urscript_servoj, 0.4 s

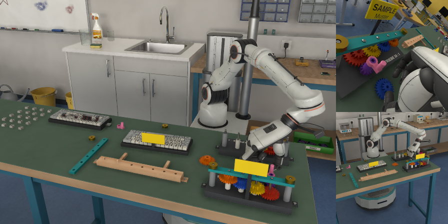R joints -39 34 74 -70 103 80, 630 275 880, 1 -4 -100, 40 -91 4, 24, tips 24 35 155, 24 98 156, 9 62 105, -14 58 94, -30 55 84. Torso joints 361. Base. Camera 1560 249 1513, -86 -30 -41, -32 95 0
servoj([-0.6784, 0.5906, 1.2878, -1.2230, 1.8059, 1.3998])
rq_move(211)
set_thumb([0.024, 0.035, 0.155])
set_index([0.024, 0.098, 0.156])
set_middle([0.009, 0.062, 0.105])
set_ring([-0.014, 0.058, 0.094])
set_little([-0.030, 0.055, 0.084])
set_torso([0.361])
set_base([0.000, 0.000, 0.0000])

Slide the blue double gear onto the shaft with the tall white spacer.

servoj([-0.6760, 0.5936, 1.3214, -1.1972, 1.7456, 1.4360])
set_middle([0.009, 0.062, 0.104])
set_ring([-0.014, 0.058, 0.093])
set_base([0.000, 0.000, 0.0002])
